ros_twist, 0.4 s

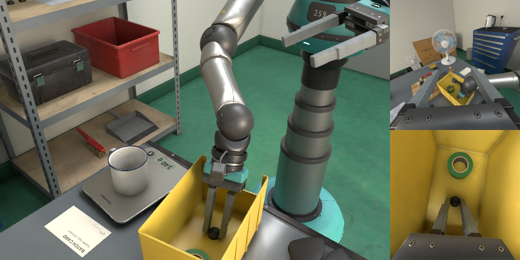R 544 49 19, 36 10 -93, 28 -96 0, 24. L 425 121 388, 80 -53 -29, -56 -83 -3, 80. Camera 950 348 611, -62 -54 -57, -65 76 -1

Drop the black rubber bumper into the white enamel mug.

right_twist: {linear: {x: 0.001, y: 0.001, z: 0.068}, angular: {x: 0.00, y: 0.00, z: 0.00}}
right_gripper: {position: 0.000}
left_twist: {linear: {x: 0.000, y: 0.000, z: 0.000}, angular: {x: 0.00, y: 0.00, z: 0.00}}
left_gripper: {position: 0.080}
